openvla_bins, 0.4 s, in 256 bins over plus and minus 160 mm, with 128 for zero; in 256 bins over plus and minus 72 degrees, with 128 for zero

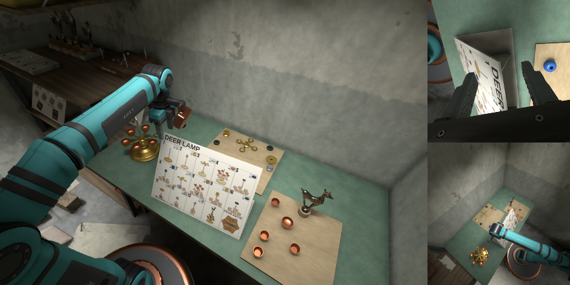R -193 -46 824, -3 74 68, 37 -62 69, 59. Camera 805, 2 -74 -67

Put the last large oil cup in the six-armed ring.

196 153 103 128 130 131 143
